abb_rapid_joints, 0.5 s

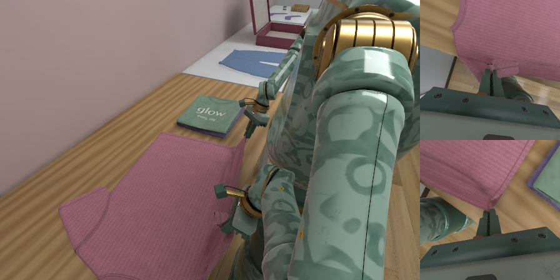R joints 21 64 -80 115 37 -47 39, 249 -255 89, 23 24 -94, 70 -71 -1, 2. L joints -2 66 -69 139 14 -84 112, 186 258 161, 42 1 -91, 5 -100 1, 3. Torso joints 526. Base. Camera 103 625 725, 27 -75 -61, -94 -35 2
T_ROB_R: MoveAbsJ [21.0,64.1,-79.8,115.2,37.1,-46.5,39.0], vmax, fine, tool0;
T_ROB_R: g_MoveTo 2.5;
T_ROB_L: MoveAbsJ [-2.1,66.2,-69.4,138.8,14.1,-83.9,112.3], vmax, fine, tool0;
T_ROB_L: g_MoveTo 3.3;
Set_torso [525.7];
Set_base [0.0,0.0,0.0];

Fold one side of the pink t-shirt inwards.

T_ROB_R: MoveAbsJ [21.9,63.8,-80.0,114.7,38.5,-47.0,38.3], vmax, fine, tool0;
T_ROB_R: g_MoveTo 0.0;
T_ROB_L: MoveAbsJ [-0.4,66.6,-68.8,138.4,17.0,-83.1,109.8], vmax, fine, tool0;
T_ROB_L: g_MoveTo 3.0;
Set_base [0.0,-0.1,0.0];
